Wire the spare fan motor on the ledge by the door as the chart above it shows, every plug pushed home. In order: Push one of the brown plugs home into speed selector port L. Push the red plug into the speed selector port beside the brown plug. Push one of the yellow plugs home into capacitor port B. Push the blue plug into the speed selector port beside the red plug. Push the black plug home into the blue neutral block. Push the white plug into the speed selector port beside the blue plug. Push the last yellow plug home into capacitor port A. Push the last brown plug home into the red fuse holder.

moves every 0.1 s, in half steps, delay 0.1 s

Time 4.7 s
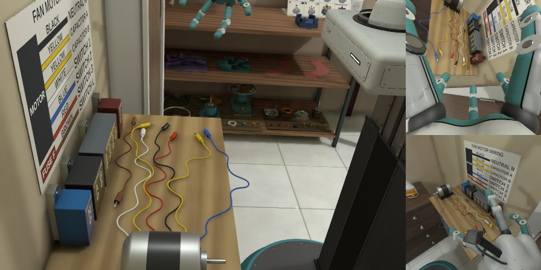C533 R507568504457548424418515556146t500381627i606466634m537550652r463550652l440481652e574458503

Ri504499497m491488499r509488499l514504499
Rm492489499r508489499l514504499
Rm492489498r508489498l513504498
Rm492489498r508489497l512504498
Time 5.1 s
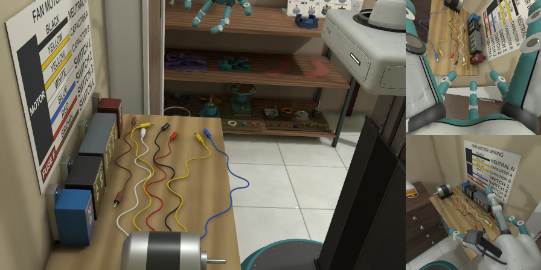C533 R507568504457548424418515556123t500381627i612464629m526536652r474536652l457486652e574458503

R503498499m493490498r508489497l511504498
R503498497m493491498r508489496l510504498
Rm494491498r508489496l510503498
R503498499m494492497r508490495l510503498
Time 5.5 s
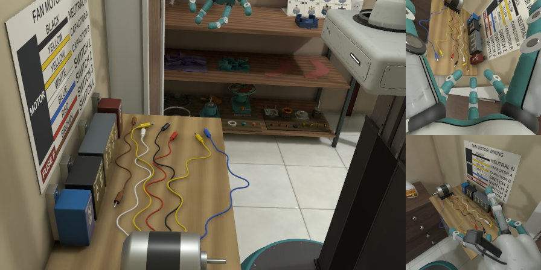C533 R507568503457548424418515556103t500381627i612464629m518525650r483524649l470490650e574458502

Rm494493497r508490494l509503498
Rm496495498r507490494l507502498
Rr507490493
R501500496501500498500r507491493
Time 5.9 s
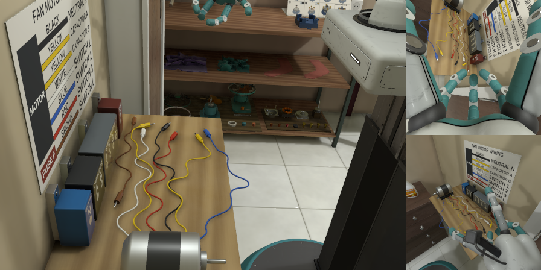C533 R507568503457548424418515556086t500381627i612464629m511516647r492512642l480494647e574458502

R500506494502500494500r507491492
R499512491500502492500r506491492
R497518491502504488500r506492492
R496522486503504484500r505492491
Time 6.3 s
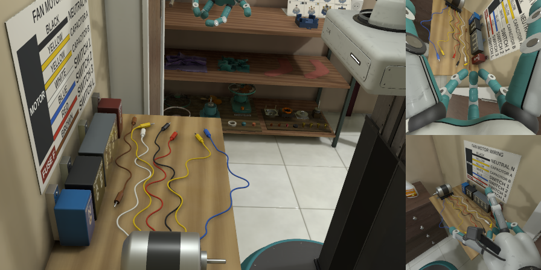C533 R507569502458550424419517556076t500381627i612464629m511515647r500501634l482494647e573458502

R495528484505504483500r505492491
R493532481507506479500r505493490
R494536479508508475500r505493490
R494540477508508473500r505494490
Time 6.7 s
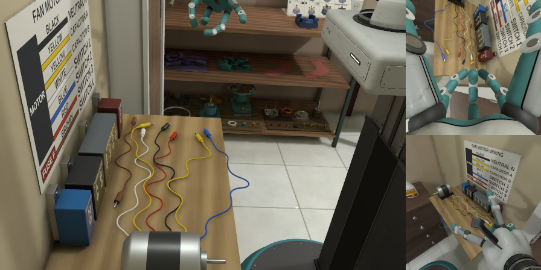C533 R506575500462556427423525559081t500381627i612464629m511515646r505493625l482494647e570458500

R493544477510510474500r504494490
R493546477513512473500r504495489
R493548477515514471500r503496490
R493550477517516472500r502497492
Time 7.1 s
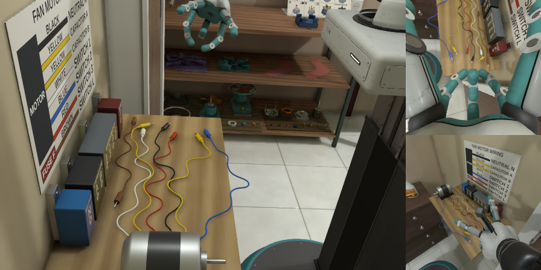C533 R504585495470568433434535566087t500381627i612464629m511515646r510486613l482494647e566459497

R493550475519518472500r501498493
R491548476520520475500r501499494
R490546478522522477500r500500495
R490546478524524478500r500500496
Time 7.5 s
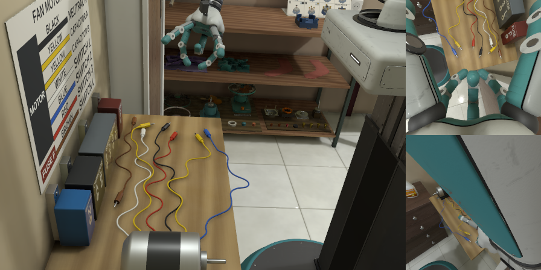C533 R501598490479583449454538580090t500381627i612464629m511515646r513482602l482494647e560460492

R488544477526526483500r500500496
R484538478527528487500r500501496
R481534480526528491500r500501496
R478530476526528498500r500501496
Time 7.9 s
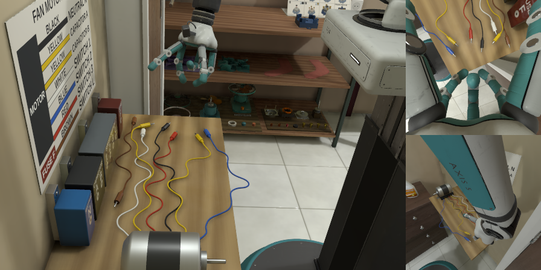C533 R498609486484594469476526593090t500381627i612464629m511515646r513482597l482494647e554461484

R474524475526528504500
R473518473523528507500
R472514468519530512500
R473510464516530515500
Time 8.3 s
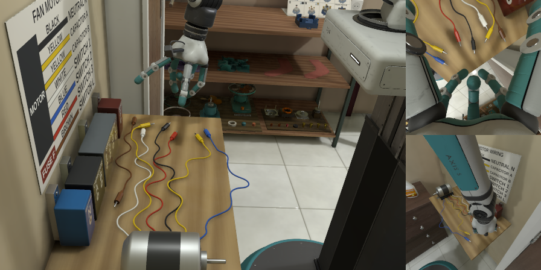C533 R492615481479597491497508600089t500381627i612464629m511515646r513483594l482494647e549462475

R476506461511530518500
R481502459507530519500
R485500455504528520500
R485498453499528523500
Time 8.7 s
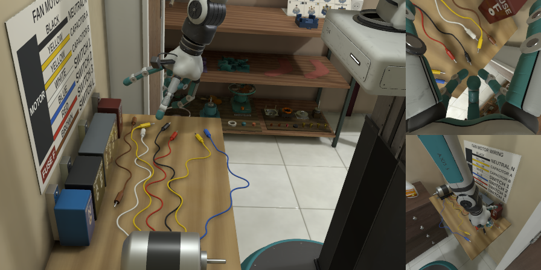C533 R486617473467594507520500598089t500381627i612464629m511515646r513483593l482494647e546464465

R488494452497526524500
R488492452494524525500
R490490451492522527500
R493488450490520526500
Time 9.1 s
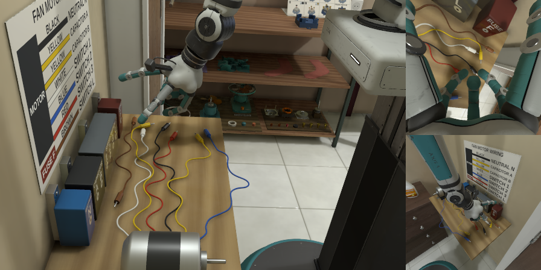C533 R483616462452587514539506592089t500381627i612464629m511515646r513483593l482494647e545465456

R495488448486518525500
R497486449484516524500
R499484449482514524500
R500484452482512524500
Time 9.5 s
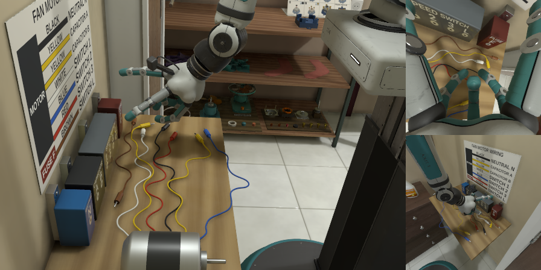C533 R480613450439578514549524584089t500381627i612464629m511515646r513483593l482494647e545466447

R502484453481510521500
R504484455481508519500
R507484458482508517500
R508484461481506515500
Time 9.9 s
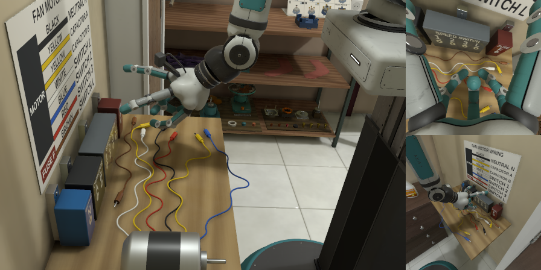C533 R480610440429569510550541576089t500381627i612464629m511515646r513483593l482494647e546467440

R507486464481504513500
R506486468484504512500
R506488473486502512500
R507490477486502510500
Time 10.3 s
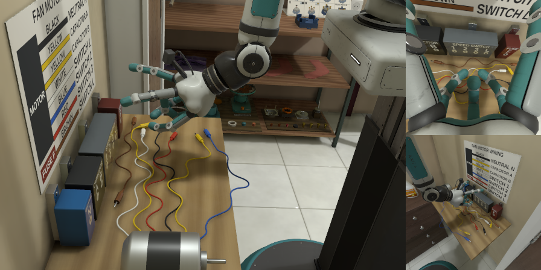C533 R481607431422562504548556567089t500381627i612464629m511515646r513483593l482494647e547468436

R508490481489502507500
R507492485492500504500
R505494489494500505500
R504496495
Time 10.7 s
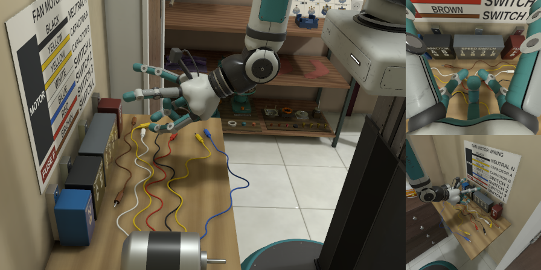C533 R482605425418557500545565561089t500381627i612464629m511515646r513483593l482494647e548468433

R503496499497500501500
hold
hold
hold
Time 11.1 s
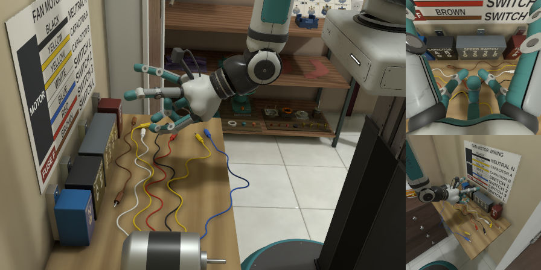C533 R482604424417556499544567559089t500381627i612464629m511515646r513483593l482494647e548468432

hold
R501498504
hold
R503498505
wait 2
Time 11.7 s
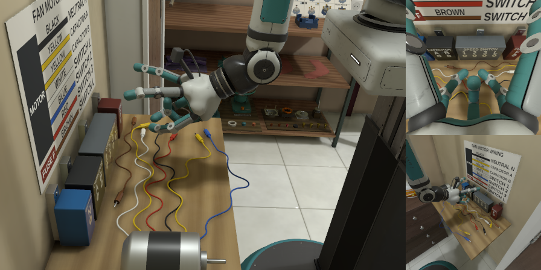C533 R482604425417556499544567559089t500381627i612464629m511515646r513483593l482494647e548468432

R499506497500492500500
R494514492502482501500
R490520486502474501500
R488526484503468499500
